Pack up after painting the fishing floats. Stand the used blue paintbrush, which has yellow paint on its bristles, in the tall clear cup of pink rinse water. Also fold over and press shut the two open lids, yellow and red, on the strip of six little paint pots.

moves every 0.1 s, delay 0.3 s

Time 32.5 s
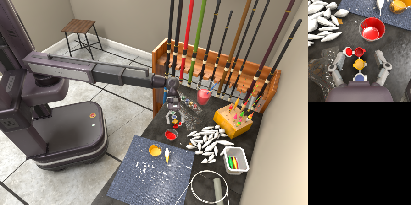C547 R523696399508561421400500490060e495667444

R497495499497500500500
R498498499498500500480
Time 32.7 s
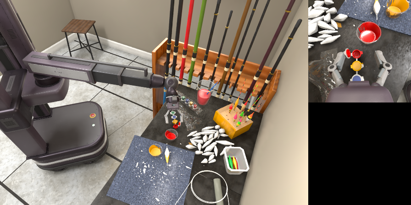C547 R522694399508557418400500490060e494667444

R498501499501500500500
R499504500503500500485
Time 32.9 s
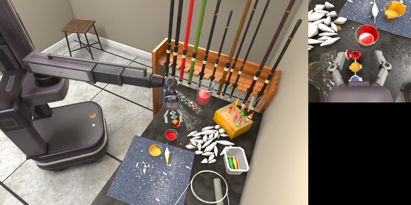C547 R521694399508555417400500490052e493667445

R501506500504500500500
R503507500505500500481
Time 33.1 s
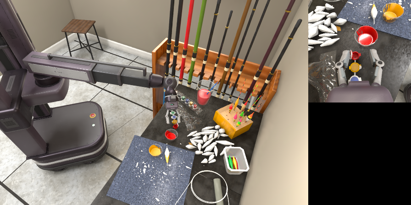C547 R521694398508556417400500490039e493667444

R502507500505500500500
R500506501505500501500
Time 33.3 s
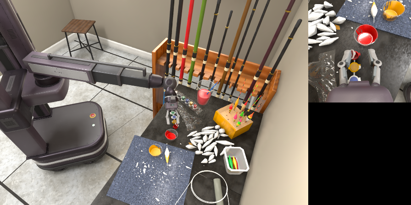C547 R521695398508559420400500490025e493667444

R499504501
hold
